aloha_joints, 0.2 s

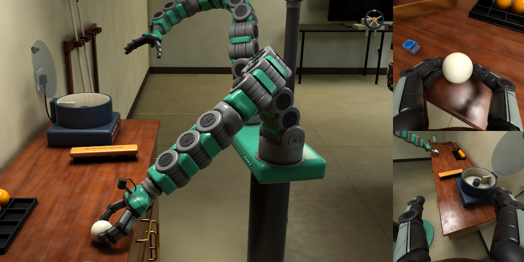R joints 35 3 19 25 27 27 -24, 500 -315 307, 46 78 -43, 88 -45 12, 126, tips 0 -75 146, 12 74 147, -12 74 147. L joints 17 12 32 22 34 2 -10, 699 652 32, 80 17 -57, 20 -98 0, 50, tips 0 33 145, 12 -34 146, -12 -34 146. Camera 671 1742 693, -18 -92 -34, -98 19 0
[0.290, 0.216, 0.554, 0.381, 0.599, 0.037, -0.183, 0.39, 0.000, 0.033, 0.145, 0.012, -0.034, 0.146, -0.012, -0.034, 0.146, 0.620, 0.056, 0.323, 0.443, 0.479, 0.466, -0.412, 1.00, 0.000, -0.075, 0.146, 0.012, 0.074, 0.147, -0.012, 0.074, 0.147]

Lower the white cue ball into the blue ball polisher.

[0.331, 0.209, 0.510, 0.391, 0.623, 0.036, -0.143, 0.28, 0.000, 0.016, 0.141, 0.012, -0.020, 0.144, -0.012, -0.020, 0.144, 0.619, 0.056, 0.323, 0.443, 0.479, 0.466, -0.412, 1.00, 0.000, -0.075, 0.146, 0.012, 0.074, 0.147, -0.012, 0.074, 0.147]
